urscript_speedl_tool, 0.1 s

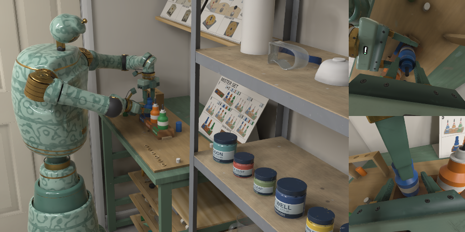R -134 787 2226, 79 34 51, 55 0 -84, 73. L -133 737 2223, 0 100 0, 73 0 69, 37. Base. Camera 873, 0 35 94, 100 0 0

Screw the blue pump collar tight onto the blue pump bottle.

speedl(in_tool([0.000, 0.000, 0.000, 0.00, 0.00, 0.00]), a=5) # right
rq_move(69) # right
speedl(in_tool([-0.003, -0.002, 0.002, 0.04, 0.00, 0.01]), a=5) # left
rq_move(141) # left
set_base([0.000, 0.000, 0.00])
